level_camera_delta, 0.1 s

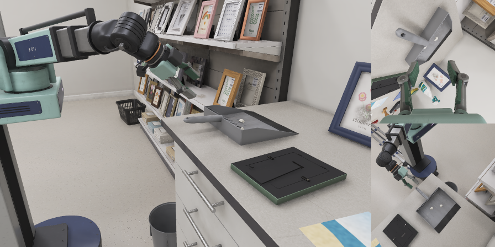R 19 165 738, 66 64 39, 17 -64 75, 59. Base. Camera 1225, 0 36 93, 100 1 0

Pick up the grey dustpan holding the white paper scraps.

R503522508472480483500
